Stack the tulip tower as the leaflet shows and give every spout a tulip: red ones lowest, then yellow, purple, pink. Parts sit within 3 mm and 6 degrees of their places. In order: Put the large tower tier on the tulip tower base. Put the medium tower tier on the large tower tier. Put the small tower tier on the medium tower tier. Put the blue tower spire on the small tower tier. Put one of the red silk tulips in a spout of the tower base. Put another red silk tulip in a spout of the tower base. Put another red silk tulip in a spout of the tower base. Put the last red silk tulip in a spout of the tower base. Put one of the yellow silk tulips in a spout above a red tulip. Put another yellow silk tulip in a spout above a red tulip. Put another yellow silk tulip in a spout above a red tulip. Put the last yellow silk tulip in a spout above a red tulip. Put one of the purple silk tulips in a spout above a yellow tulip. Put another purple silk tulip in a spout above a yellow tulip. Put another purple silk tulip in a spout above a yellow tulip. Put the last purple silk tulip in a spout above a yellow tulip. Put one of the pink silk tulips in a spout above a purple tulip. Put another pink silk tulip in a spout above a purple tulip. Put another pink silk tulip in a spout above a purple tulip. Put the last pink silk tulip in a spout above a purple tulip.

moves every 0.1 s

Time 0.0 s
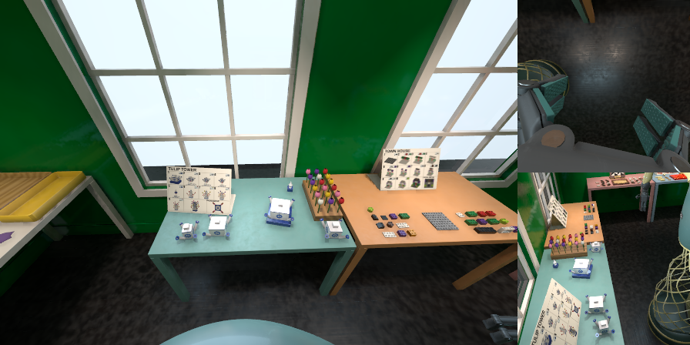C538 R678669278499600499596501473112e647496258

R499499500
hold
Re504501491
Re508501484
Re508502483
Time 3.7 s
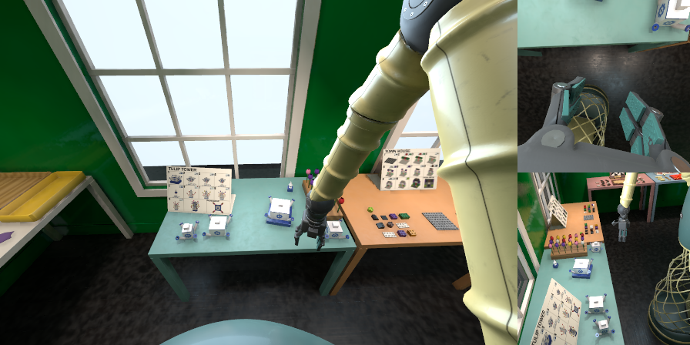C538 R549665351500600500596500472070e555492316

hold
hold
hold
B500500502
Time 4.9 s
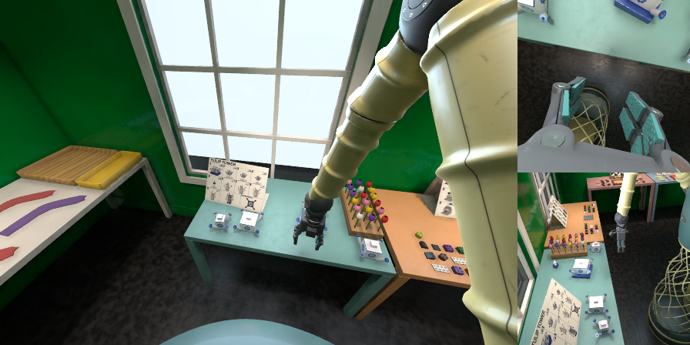C538 R549665352500600500596500472070e552492317

B500500578
B500500576
R499499500500499500500 B500500573
B500500567
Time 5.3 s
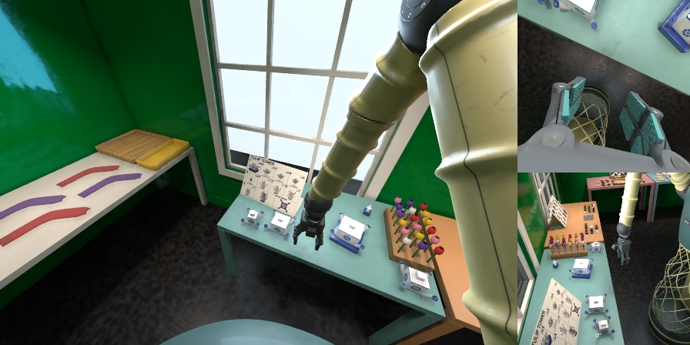C538 R548665352500600500596500472070e552492317

R500500499500500500500 B500500560
R501500499 B500500551
B500500540
B500500527
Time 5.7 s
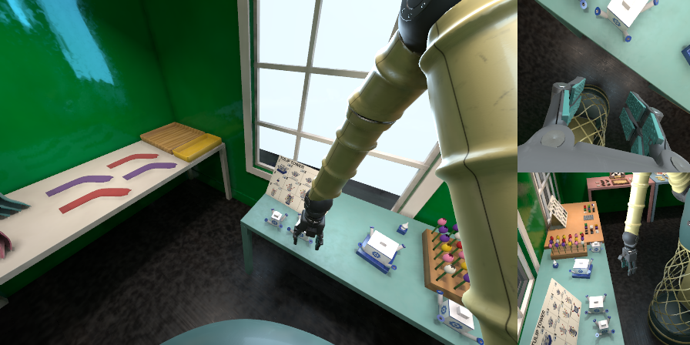C538 R549665352500600500596500472070e555492316

R501500499 B500500514
R502500499 B503500499
B512500482
B522499466
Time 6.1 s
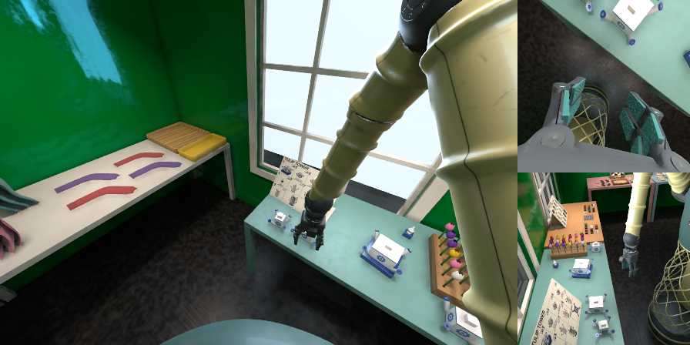C538 R549664352500600500596500472070e556492317

R502502502 B532499451
R503501501 B540498440
R502500500500501501500 B545497433
B546497432
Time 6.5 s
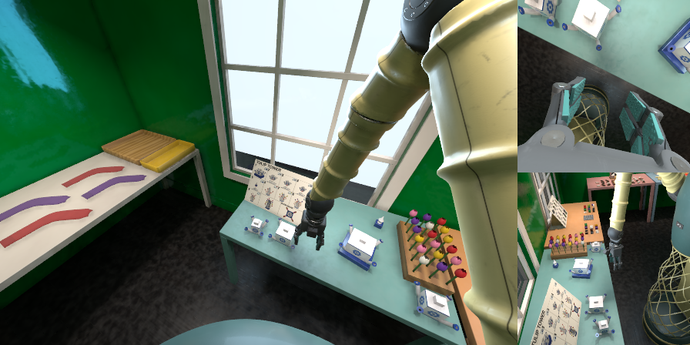C538 R549665351500600500596500472070e556492316

R501500499500500500500 B544497436
B539498443
B532499455
R498499499 B522499469
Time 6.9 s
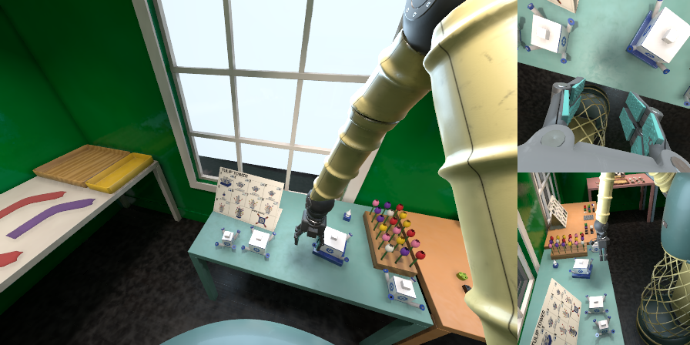C538 R549665351500600500596500472070e556492315

R498499499 B510500485
R497498499
hold
hold
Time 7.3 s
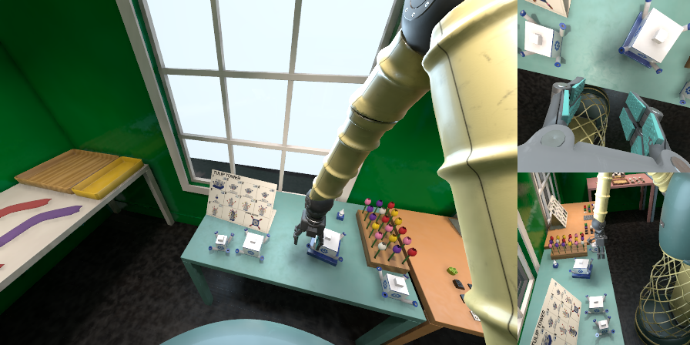C538 R549665352500600500596500472070e556492316

hold
hold
hold
hold
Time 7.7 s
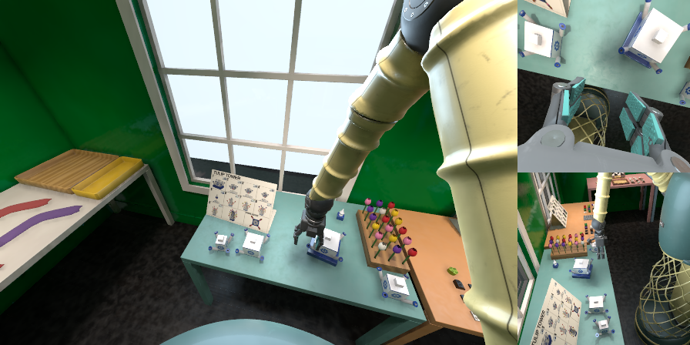C538 R549665352500600500596500472070e555492316

hold
hold
hold
R500503500e500503500
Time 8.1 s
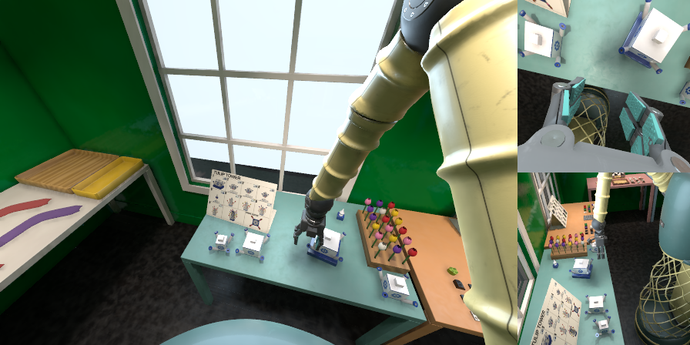C538 R549665351500600500596500472070e555492316

R499508500e500509500
R500515500e500515500
R500521500e500521501
R500526500e499525503
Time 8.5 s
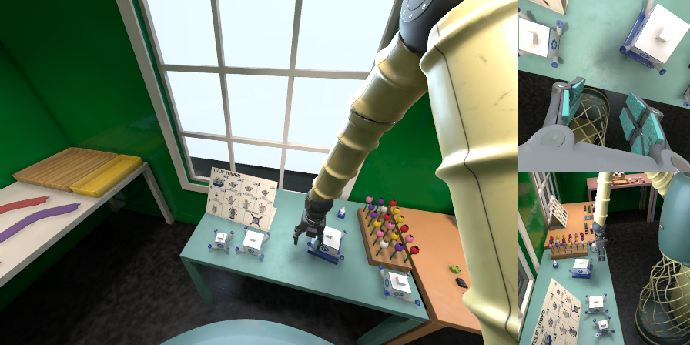C538 R549665352500600500596500472070e555493316

R500526500e499525503
R500522500e500522501
R500520500e500520499
R500519499e500520499
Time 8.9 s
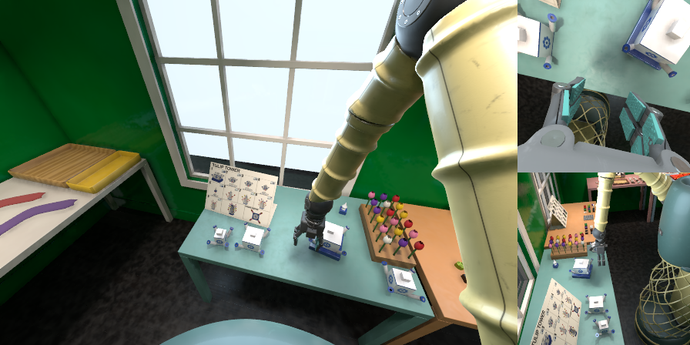C538 R549666352500600500596500472071e555494317

R500520499e500520500
R499520500e500520500
R500520500e500520500
R500520500e500520500
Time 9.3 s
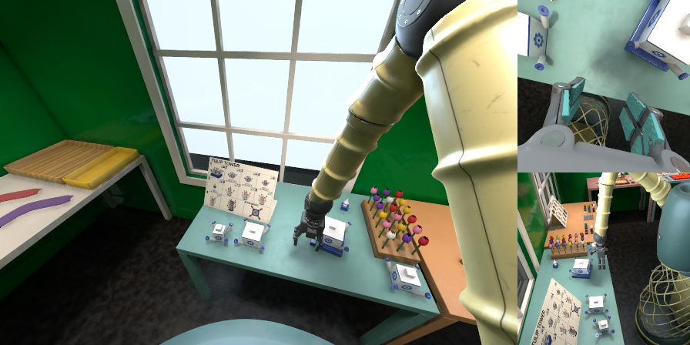C538 R549667351500600500596500472070e555494317

R500520500e500520500
R500519500e500519499
R500518500e500519498
R500515500e501517496
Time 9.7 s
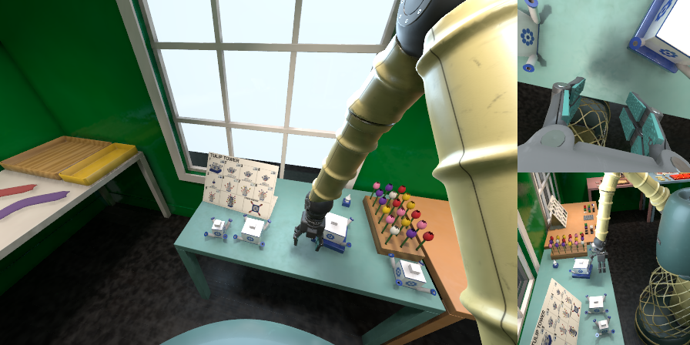C538 R549666352500600500596500472070e555493317

R499510500e501511496
hold
hold
hold
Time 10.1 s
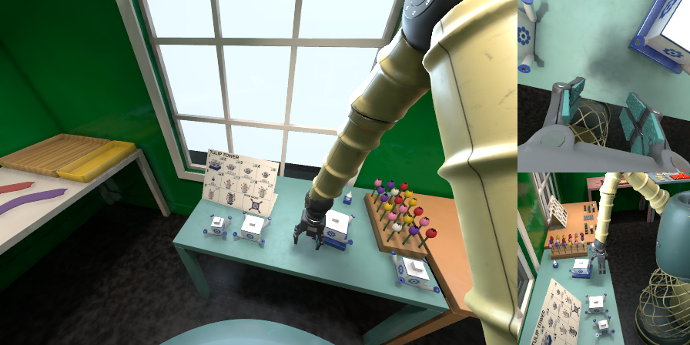C538 R549664352500600500596500472070e555492316

hold
hold
R498489501
R493478504
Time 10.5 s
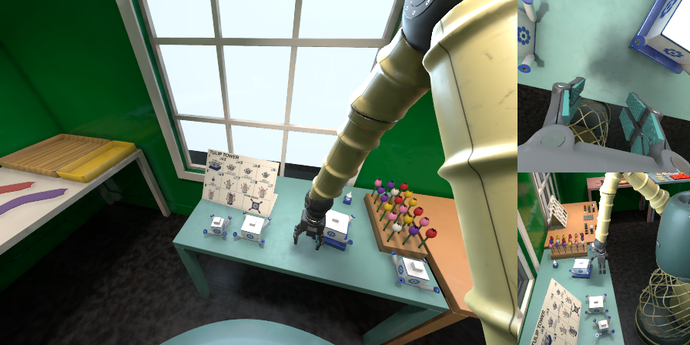C538 R548663352500600500596500472070e555491314

R480469510
R467467517
R455470525
R448477529
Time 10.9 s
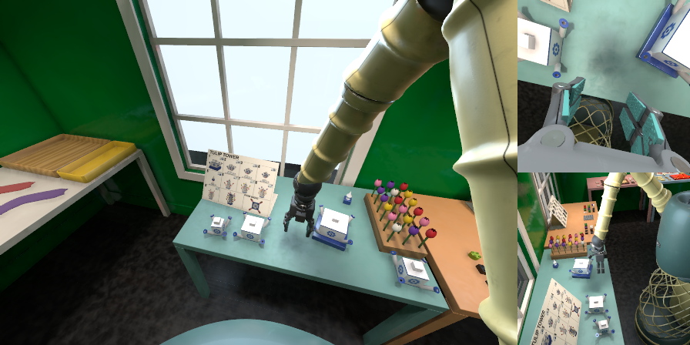C538 R539651357500600500596500472070e548484308

R445486530e481505504
R444494531e494513513
R445503531e498521521
R445511530e496528526
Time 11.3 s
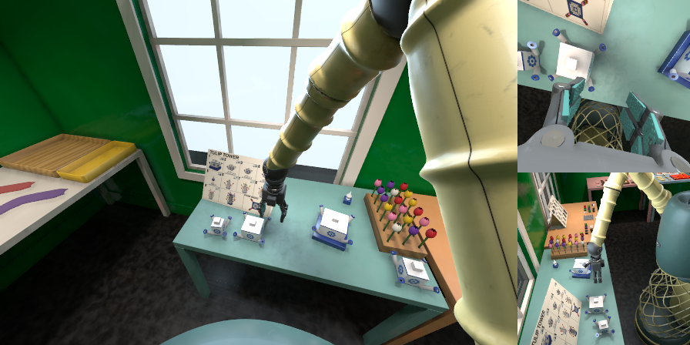C538 R512646372501600500596499472070e541489312

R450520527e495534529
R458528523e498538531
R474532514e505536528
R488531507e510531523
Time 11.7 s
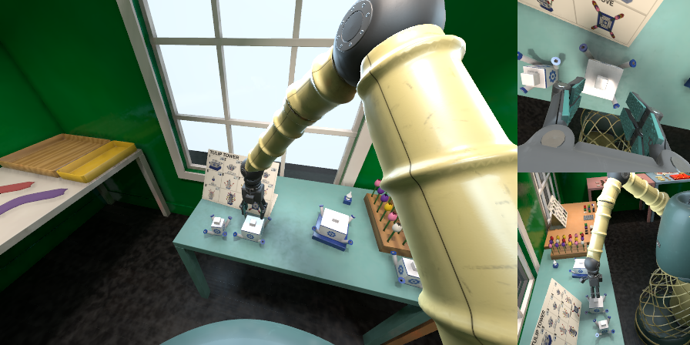C538 R495657381501600499596499472070e541504324

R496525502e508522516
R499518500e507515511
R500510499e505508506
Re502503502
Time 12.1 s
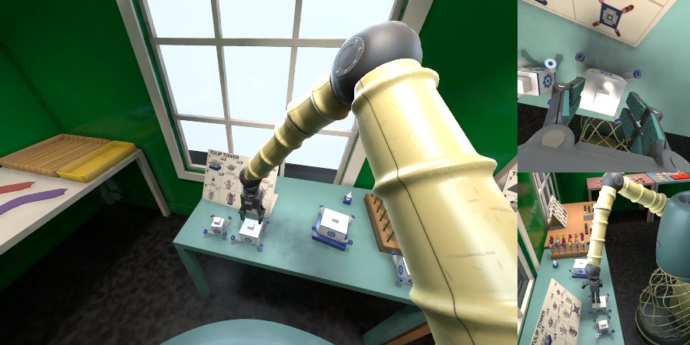C538 R493665382501600500596499472070e544512330

hold
hold
R498506494500499500478e503504502
R496513489e504509505
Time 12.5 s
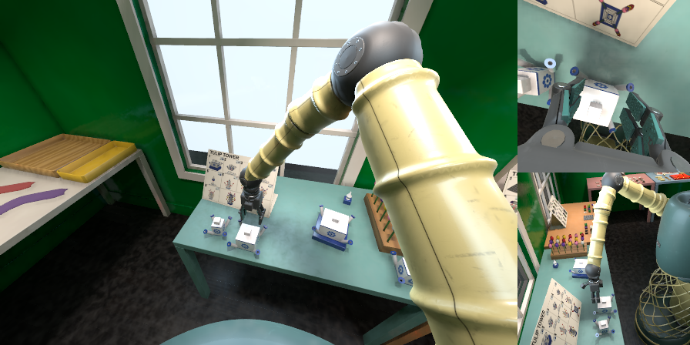C538 R493666381500600500596500472070e544512330

R497520490e500512507
R498522495e500516509
R499519498e503516509
R500514499e505512507
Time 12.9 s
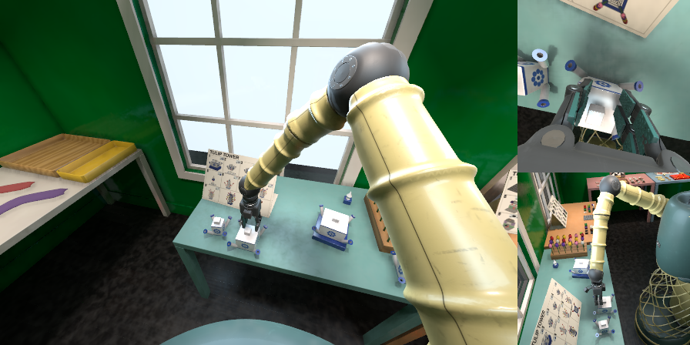C538 R492674378501600500596500473048e545518333

R500507500e503506504
Re501502501
hold
R500500500500500501467
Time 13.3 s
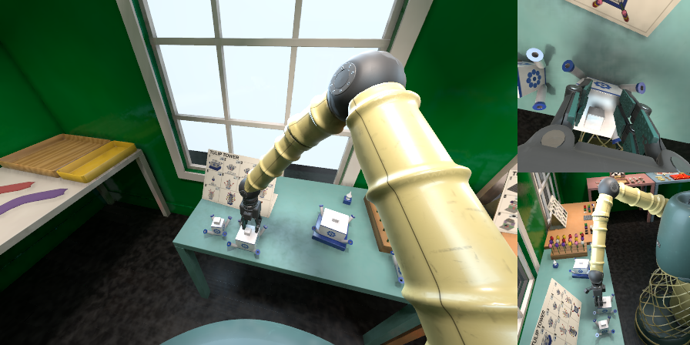C538 R492676378501600500596499473049e546520335

hold
hold
hold
hold
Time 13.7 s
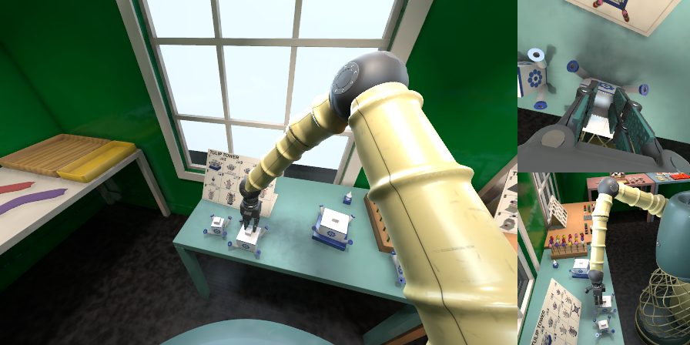C538 R492676379499600500596500473028e547520335

hold
R500501500500500499520
hold
hold
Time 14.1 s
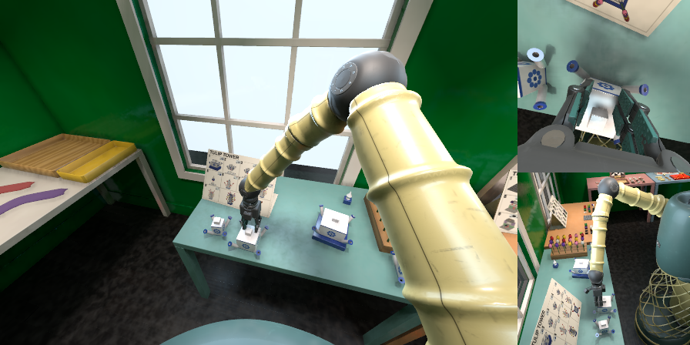C538 R492676378500600500596500473045e546520335

hold
R500495500
R500486500
R500474501500500500522
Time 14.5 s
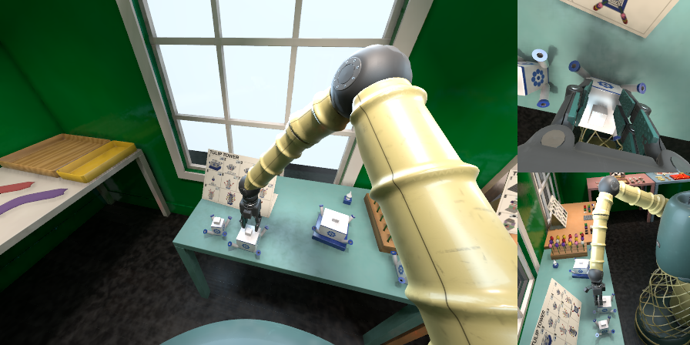C538 R492672378500600500596500473048e547518333

R501464503
R501461501500501500500
R498464494500502500500
R496475485e505480487
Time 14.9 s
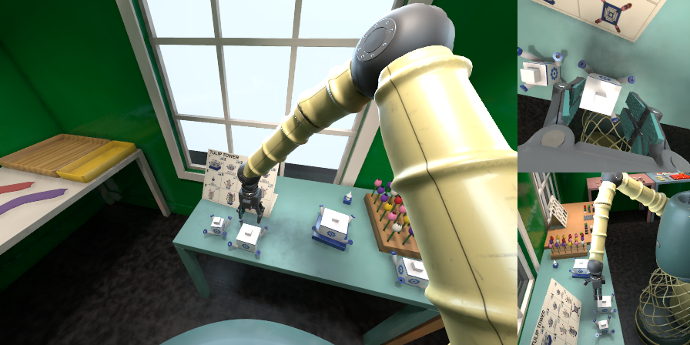C538 R492657377500600501596500471070e550508327

R494493477500501500500e498488492
R495510480e490497498
R496520488499501500500e487506504
R498523494
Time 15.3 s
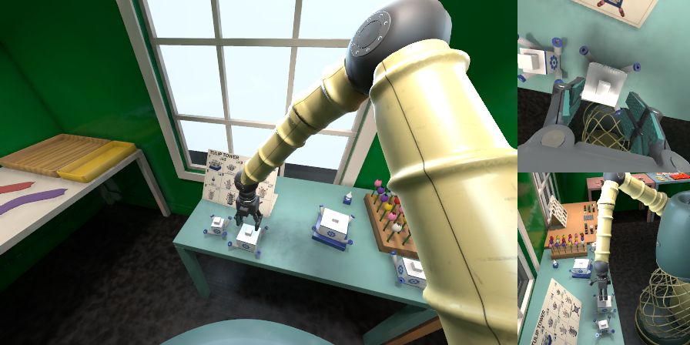C538 R490660371500600500595500470070e547506326

R500518498
R500511499
hold
R500501500
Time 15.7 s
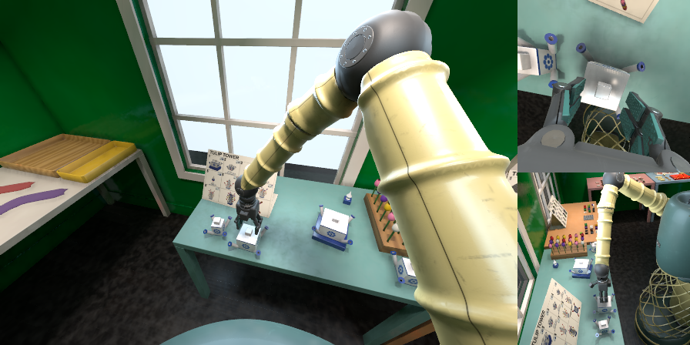C538 R490666370500600500595500470070e544509328

hold
hold
R499507500500500500478
R499515500
R499520500e501517510
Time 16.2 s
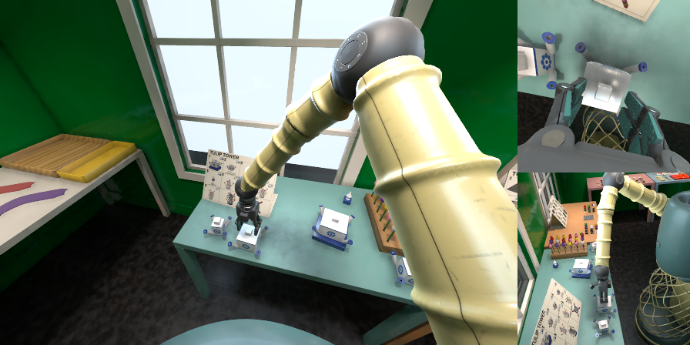C538 R490669370500600500595500470056e543511329

R499521500e507520512
R500517500e507517510
R500512500e505512507
R499506500
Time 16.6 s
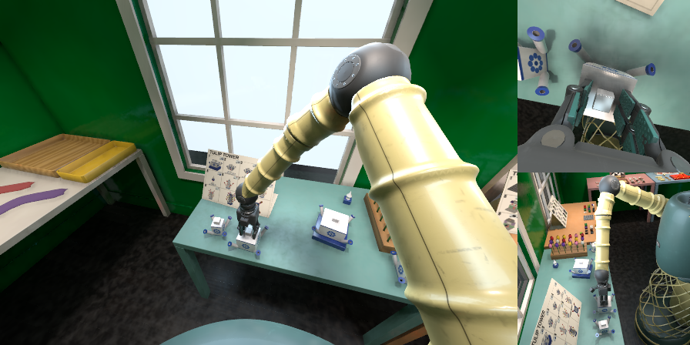C538 R490676370500600500595500470048e546518333

hold
hold
R500501500500499501468
hold
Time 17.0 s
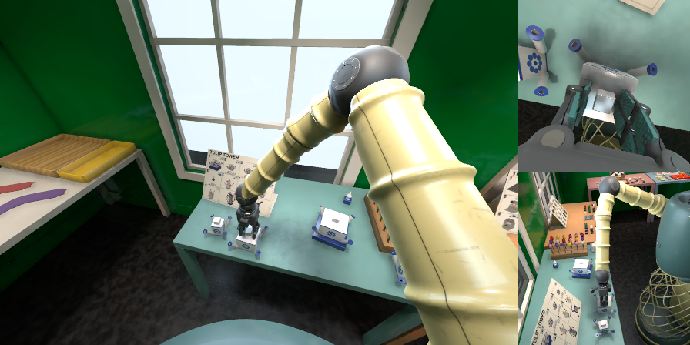C538 R490676370500600500595500470044e546519334

hold
R500502500500500500500
hold
hold
R500490500
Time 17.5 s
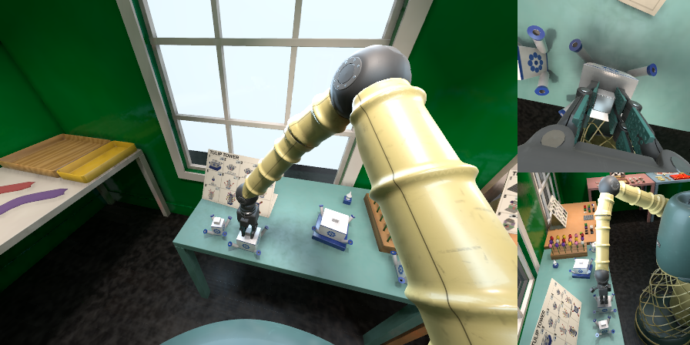C538 R490676370500600500596500470028e546519334

R503477500
R514462502e525475487
R528452504500501500500e539470483
R542452506500502500500e549470480
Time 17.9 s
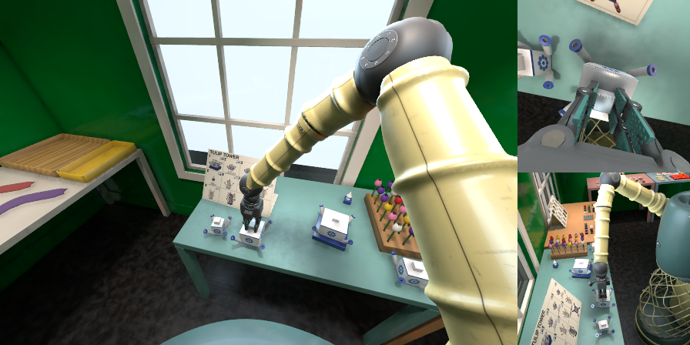C538 R496662371500600500595500470028e556509328

R551457507500502500500e553474479
R555460508500503500500e555478477
R557462508500503500500
R558465507499503500500
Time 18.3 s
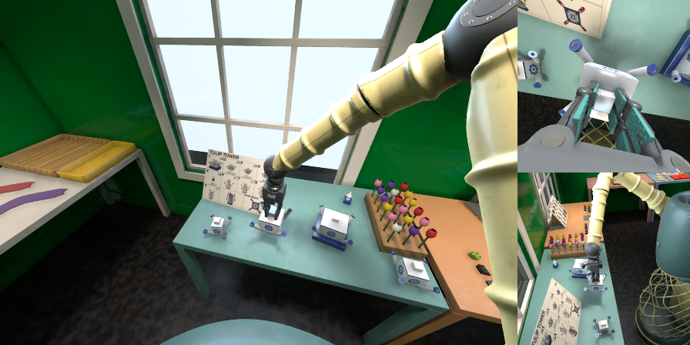C538 R518646374500600500594500466028e578499319

R559466509500504500500e550486473
R560468509500504499500e549490473
R561469508500503499500
R561473508500503500500
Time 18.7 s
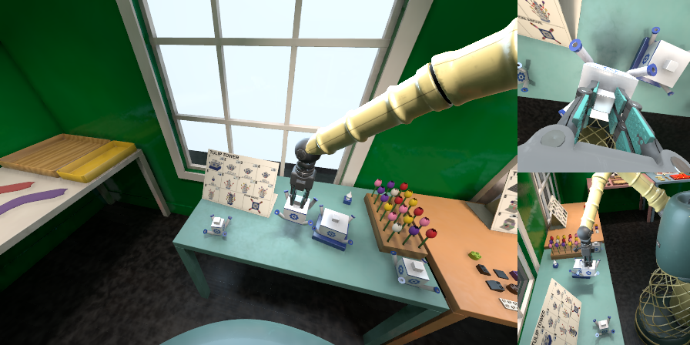C538 R541634377500600500592500462028e599494307

R563477509500504500500e543499474
R564485510e541504478
R566493510500503499500e538508481
R561505508e533513487
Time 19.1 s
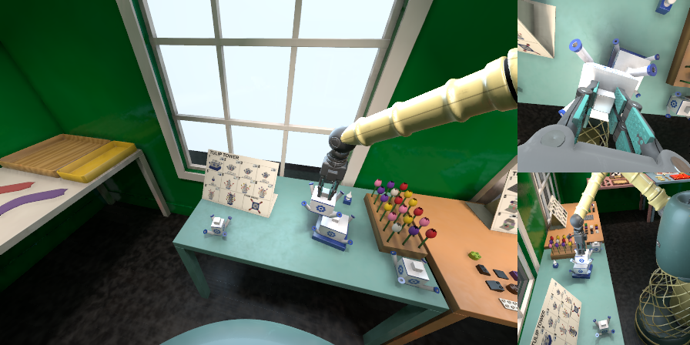C538 R571626381499600500590500457028e617496297

R555515507500502500500
R539524505
R524528504
R509525502e502513511
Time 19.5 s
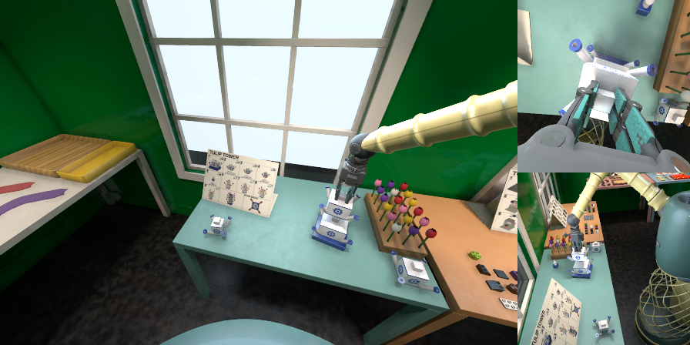C538 R588636384499600500590501456028e625503297

R502520500e500510510
R499514499e498507508
R499510500e499505505
R499505500e499503503
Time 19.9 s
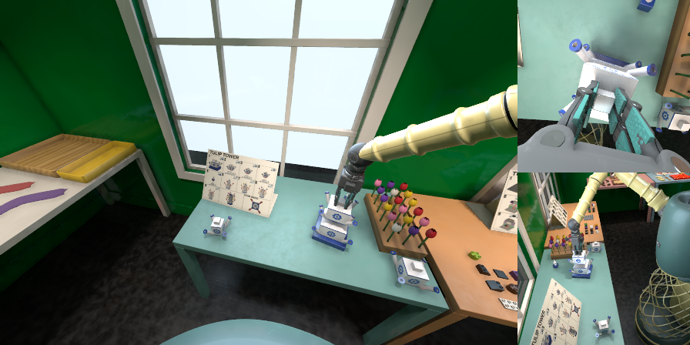C538 R589643384499600500590500456028e626507301

R499502500e500502502
Re500501501
R500499500
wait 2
R499498499
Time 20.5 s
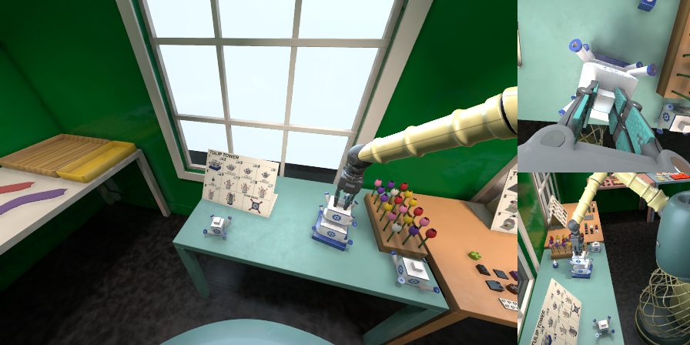C538 R589645384499600500590500456028e626507301

R500498497
R501498495
R501500496
R500502498
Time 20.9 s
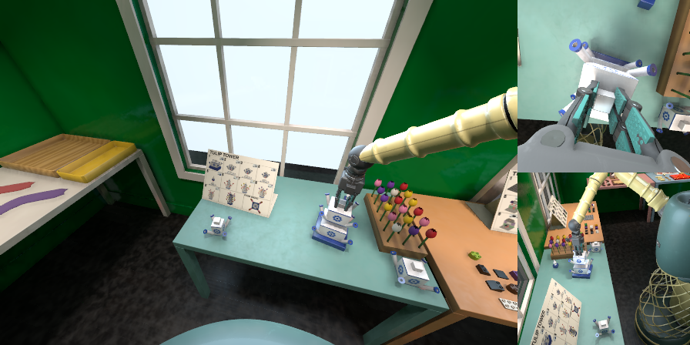C538 R590645383499600500590501456028e626507301

R500503499
R500503500
R500503500
R500504500
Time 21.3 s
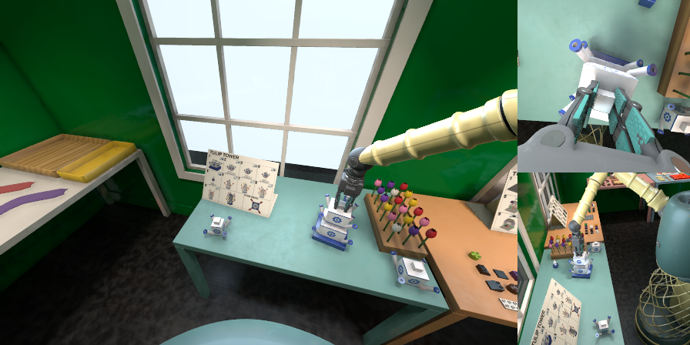C538 R590647383499600500590501456028e626508301

R499504500
R499504499
R500503499
R500503500
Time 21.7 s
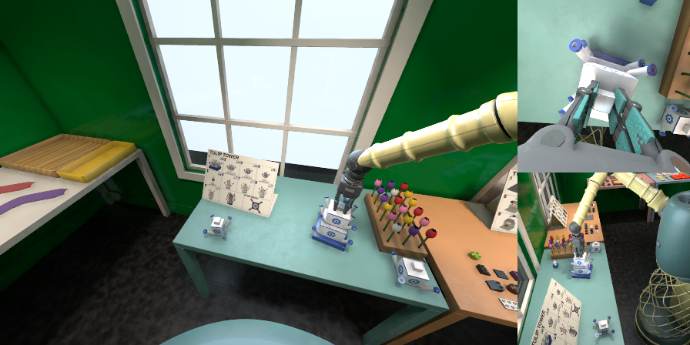C538 R590649382499600500590501456028e626509302

R500503500e500503502
R499504500500500499500e500503502
Re500502502
R500500500
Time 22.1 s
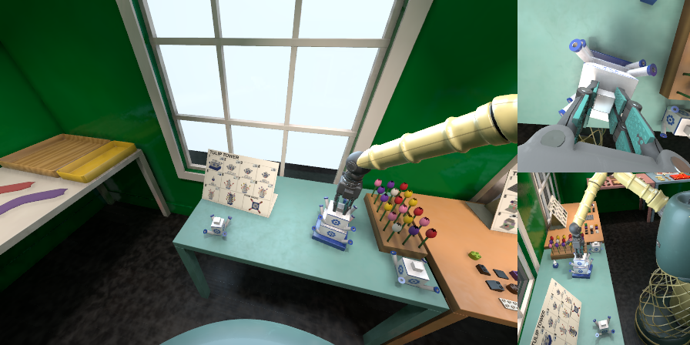C538 R590651383500600500590500456028e626510303

hold
hold
R500498500
hold
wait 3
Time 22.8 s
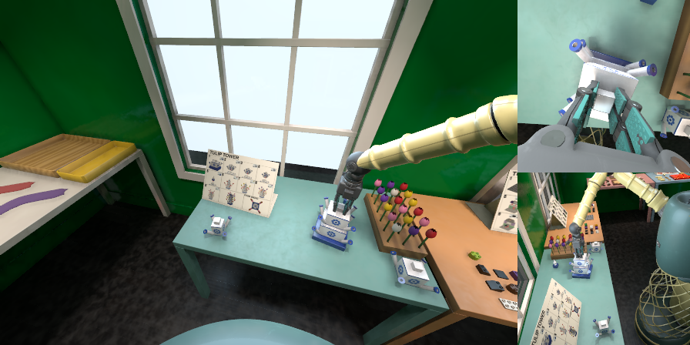C538 R590651383500600500590500456028e626510303

R499500500500500500518
hold
hold
hold
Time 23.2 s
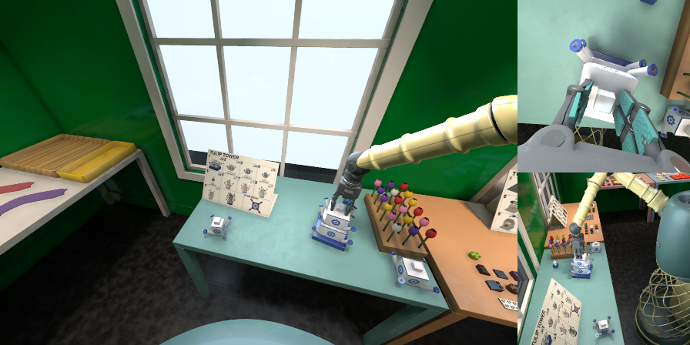C538 R590651383499600500590500456046e626510303

R500495500
R500485499
R504474496500500500524
R511465490e511483474
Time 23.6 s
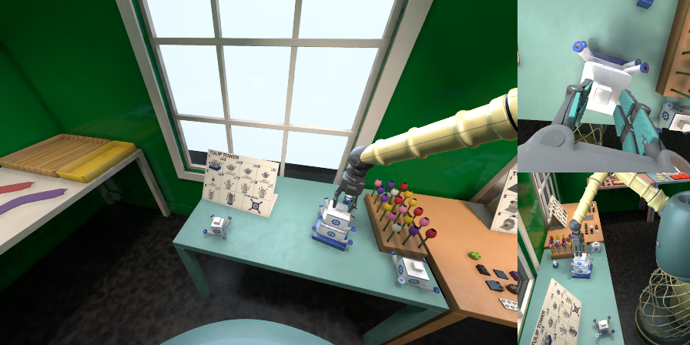C538 R591643382500600500590500456054e627507300

R522464481500499500500e520482464
R535470471500498500500e528485456
R545481464500497500500e532491452
R550491460500496500500e534498450
